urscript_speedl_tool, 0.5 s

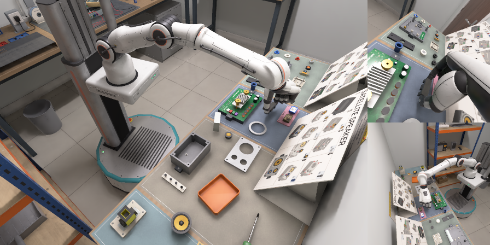R 353 707 705, 1 100 0, 74 0 68, 29, tips 22 31 177, 22 101 178, 9 62 96, -14 57 86, -30 57 78. Camera 1609, -4 75 66, 100 5 0

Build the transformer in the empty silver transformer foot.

speedl(in_tool([0.006, -0.083, -0.168, 0.00, -0.01, 0.35]), a=5)
rq_move(229)
set_thumb([0.000, 0.000, 0.000])
set_index([0.000, 0.000, 0.000])
set_middle([0.000, 0.002, -0.010])
set_ring([-0.001, 0.004, -0.008])
set_little([-0.002, 0.004, -0.008])
